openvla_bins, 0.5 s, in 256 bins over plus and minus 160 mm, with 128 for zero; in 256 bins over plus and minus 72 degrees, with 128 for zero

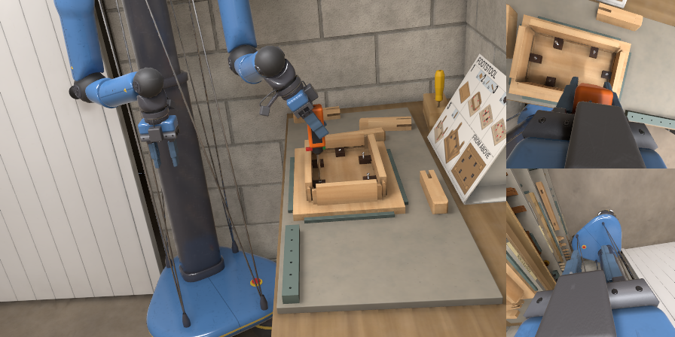R -234 -19 1429, 13 89 44, -99 9 13, 40. L 177 -105 1377, 61 72 34, -3 45 -89, 46. Base. Camera 753, -13 -89 -44

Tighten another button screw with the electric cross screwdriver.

128 128 128 128 128 128 108 127 123 126 128 126 127 99 128 128 128
